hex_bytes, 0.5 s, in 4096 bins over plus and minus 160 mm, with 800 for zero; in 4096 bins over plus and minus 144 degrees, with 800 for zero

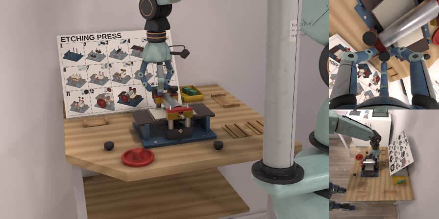R -29 355 1100, 0 100 0, -75 0 -67, 39, tips 0 -27 146, 24 14 147, -23 13 146. Base. Camera 482, -1 36 93, 100 2 0

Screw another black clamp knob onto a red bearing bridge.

8028018227FD800469CB480083B8007C17DB7F383C7EA7FF800800800
